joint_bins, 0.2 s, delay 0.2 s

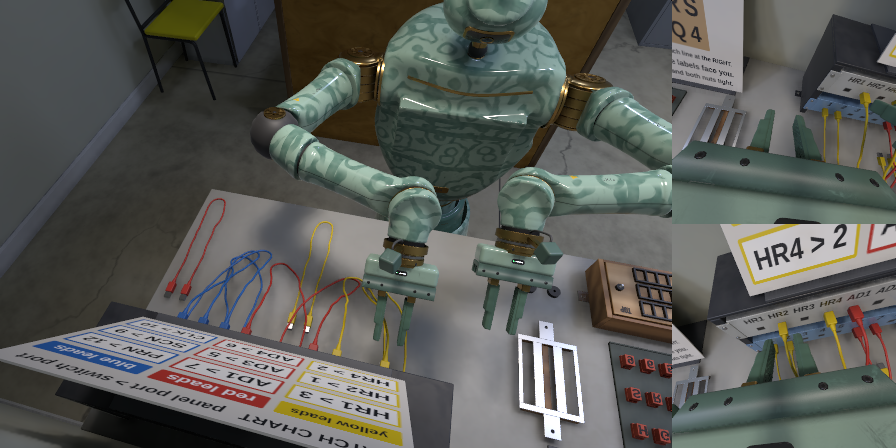R joints 115 24 -93 95 80 -91 -75, 676 -75 187, 76 0 -65, -1 -100 -1, 27. L joints 122 30 -98 111 82 -94 -66, 619 95 188, 77 -1 -63, -1 -100 0, 27. Torso joints 215. Base. Camera 899 -100 805, -55 -14 -82, -23 97 -2

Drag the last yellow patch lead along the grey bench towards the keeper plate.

128 126 128 126 129 127 128 62 128 130 128 128 127 129 127 62 128 127 96 128
